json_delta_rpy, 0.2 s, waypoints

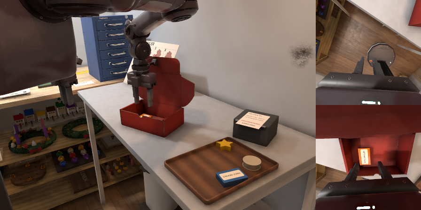R 503 27 99, 1 1 -100, 2 -100 -1, 57. L 325 269 119, 0 0 -100, 0 -100 0, 25. Base. Camera -201 -569 441, 75 56 -36, 58 -81 -5

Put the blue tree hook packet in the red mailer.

{"right": {"position": {"x": -41.0, "y": -109.4, "z": 14.6}, "rotation": {"roll": 1.7, "pitch": -1.9, "yaw": 11.1}, "grip": 0.78}, "left": {"position": {"x": 0.4, "y": -1.4, "z": 0.6}, "rotation": {"roll": 0.1, "pitch": -0.1, "yaw": 0.0}}, "base": {"forward": -0.1, "left": 0.2, "turn_left": 0.0}}
